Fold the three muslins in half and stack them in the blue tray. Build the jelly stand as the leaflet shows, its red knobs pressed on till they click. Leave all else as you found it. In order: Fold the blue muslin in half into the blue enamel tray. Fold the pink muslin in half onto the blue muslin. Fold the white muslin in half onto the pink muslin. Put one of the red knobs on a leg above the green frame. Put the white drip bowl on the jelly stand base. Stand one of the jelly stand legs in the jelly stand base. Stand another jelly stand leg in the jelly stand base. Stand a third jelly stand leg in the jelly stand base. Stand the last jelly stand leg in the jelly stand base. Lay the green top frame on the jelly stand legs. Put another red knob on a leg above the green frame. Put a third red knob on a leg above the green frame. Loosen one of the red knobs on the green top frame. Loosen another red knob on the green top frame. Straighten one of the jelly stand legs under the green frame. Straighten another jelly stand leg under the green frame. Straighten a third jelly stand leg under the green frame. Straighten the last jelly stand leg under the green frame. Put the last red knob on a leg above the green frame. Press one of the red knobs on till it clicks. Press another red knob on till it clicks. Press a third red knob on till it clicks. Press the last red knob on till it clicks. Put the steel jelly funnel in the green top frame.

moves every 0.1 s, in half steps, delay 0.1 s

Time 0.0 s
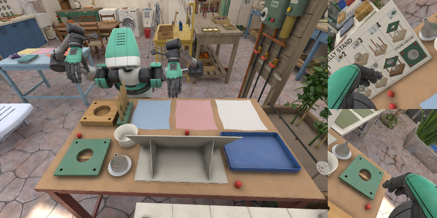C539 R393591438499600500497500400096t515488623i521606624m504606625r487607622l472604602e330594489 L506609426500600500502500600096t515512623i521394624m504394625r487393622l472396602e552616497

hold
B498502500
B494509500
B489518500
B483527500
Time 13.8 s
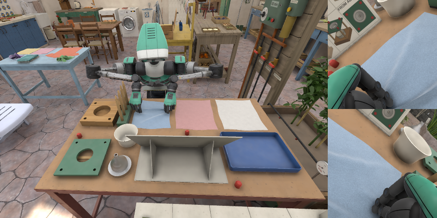C539 R454670456500600497494497400000t515554621i524549624m505541620r490542559l479541553e372618505 L500670453493600500518502598000t515449617i523457623m505454620r490457556l478458551e589625507

Rt503524483i494481491m498489495r500501497l500501498
Rt506534471i490476486m497483489
Rt507532473m497484490l500500499
Ri492478487
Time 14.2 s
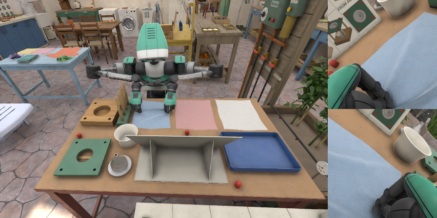C539 R454670456500600497494497400000t515558619i523545623m505538619r490543557l478541552e372618505 L500670453493600500518502598000t515449617i523457623m505454620r490457556l478458551e589625507

Rt501507497i499495497m499503501r499501498l500501498
Rt499499501i500500498m499508502
Rt500499502i500500498r499501498l500501498
Rt501507498i498496497m499502500r500501498l500501498
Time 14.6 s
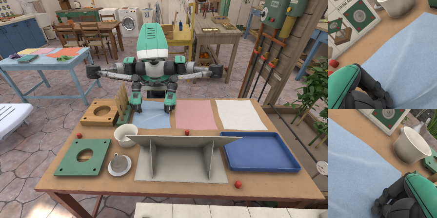C539 R454670456500600497494497400000t514558619i524545622m504542619r490543555l478542550e372618505 L500670453493600500518502598000t515449617i523457623m505454620r490457556l478458551e589625507

Rt500499501i500499499m500503502r500501498
R500496500t499489505i500503501m500506504r500501498l500501499 L500494500
R500490500t499486505i501504501m501507504r500500501l500499502 L500490500
R500482500t498485505i501504501m501507503r500499504l501498504 L500482500
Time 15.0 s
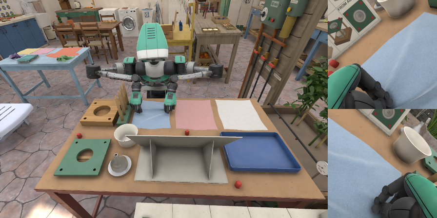C539 R454670455500600497494497400000t515557621i525548623m504544620r490544553l477544548e372618505 L500670453493600500518502598000t515448617i523456623m505455619r490457556l478458551e589625507

R500478500r500498506l502497506 L501476502t506473480m499511493
R500480500t497489504i500501501m500506503r500498506l501498505 L501476502m499507497
R500484500t496489504i501501501l501499503 L500482500
hold
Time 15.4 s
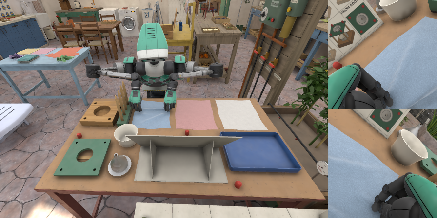C539 R454666455500600497494497400000t516557621i526549623m505545620r490542559l479540554e372617506 L500666453493600499518502598000t515448617i523456623m505460616r490457556l478458551e589624507

Rt496487504i501502501m499507504r500500501l501500502 Li493517489
Rt495486504i501502501r500499502 Lt506473480i494517489
Rr500499503l500499502 Lt504478484i495514492m499503499r500499498l500499499
Rl500499502 Lt503484489i497511495m499501501l500499498
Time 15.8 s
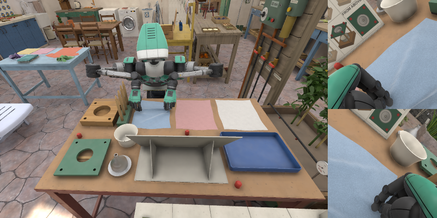C539 R454665455500600497494497400000t516556621i526549623m505545620r490541562l479540556e372616506 L500665453493600500518502598000t515448617i522456623m505461616r490457556l478458551e589623507

Rr500500502 Lt501491493i499507497m499497504r500499498
Ri501502501 Lt500497497i501505498m499493507r499499498l500499498
Lt499504500i502500500m498489509r499499498
Ri502502501 Lt497513503i502495502m498486509
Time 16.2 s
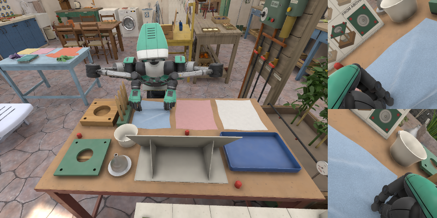C539 R454665455500600497494497400000t516555621i526549624m504545620r490540564l479539558e372616506 L500665453493600500518502598000t515448616i525456624m505462617r490456553l477456548e589623507

Rt495487503 Lt496515504i502495502m498485509r500500502l501502502
Rl500500501 Lt496514504r500501504l501503504
Rt495491502i500501500m499505503r500500499l500501500 Li501496501r500502505l501502505
Ri500499499m499504502l500501499 Lt495514503m498486508r500501504l501501504
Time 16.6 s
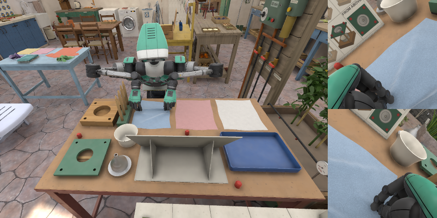C539 R454665455500600497494497400000t516554621i527550624m504545620r490540565l479539559e372616506 L500665453493600500518502598000t516450616i526453625m505461618r490457556l478459551e589623507

Rt494483505i502509502m499510504r500499501 Li502497501r500501503
Rt493466506i503525505m498523507r500498518l502497507 Li502496501l501501502
Rt491447504i502545503m498547508r497516546l501501531 Lt494514503m497485509
Rt499451499i498543499m499553502r496551554l497528549 Li502496501
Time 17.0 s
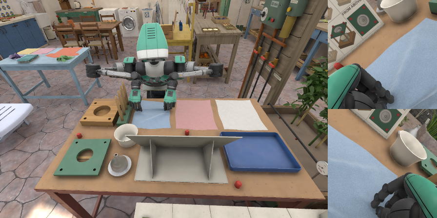C539 R454665455500600497494497400017t511532627i530567628m503560626r490537576l480537563e372616506 L500665453493600500518502598000t516451615i526452625m505462618r490459560l479460554e589623507

Rt503468496i496528496m500536498r496566536l491564535
Rt504482496i497514497r500542512l493561511
Ri496506498m501506498r502518499l497532496
Rt501496499i496503499m501503499r501509498l500509496
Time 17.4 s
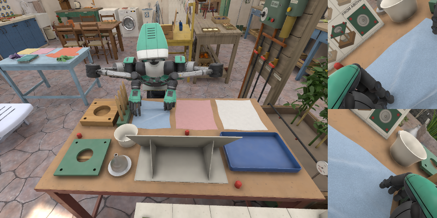C539 R454665455500600497494497400096t513490623i527604625m502605626r487599624l472598605e372616506 L500665453493600500518502598000t513459617i527452625m503451625r490459560l479460555e589623507

Rt501498500i496501500l500503499 Lt500499500i500499500m500500499r500500501
Lt501508503i501496501m502501500r500501506l500501505
Rt501500500l500502499 Lt502504503i502493502m502502500r500501503l500501503
Ri499500500l500502499 Lt502510505i503485504m502497502r500502505
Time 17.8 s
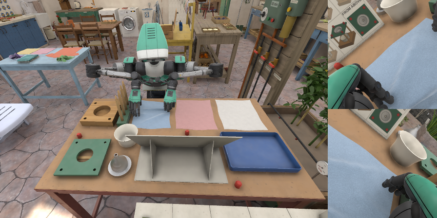C539 R454665455500600497494497400096t514487623i522606624m503607625r487607622l472603603e372616506 L500665453493600500518502598001t511467620i525453625m503448626r490459564l479461557e589623507

Rt501501500m501499500 Lt501521505i501469505m501484504r500501520l502504508
Lt501535502i499460501m501464503r498487545l500496533
Lt501536499i495459497m499455499r496449553l496468549
Lt501524497i498473495m499468497r497438535l491438535
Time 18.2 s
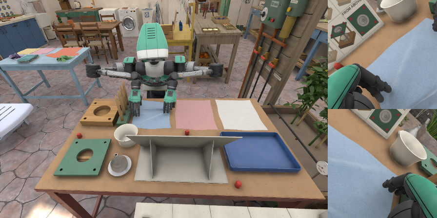C539 R454665455500600497494497400096t514488623i522606624m504606625r487607622l472605602e372616506 L500665453493600500518502598060t513495625i526418629m505422631r489456600l481463582e589623507

Lt501511498i496484496r500456511l492444511
Li497491497m500491497r501482499l497466494
Lt501501500i497494498r501489498l501489495
Ll501495497
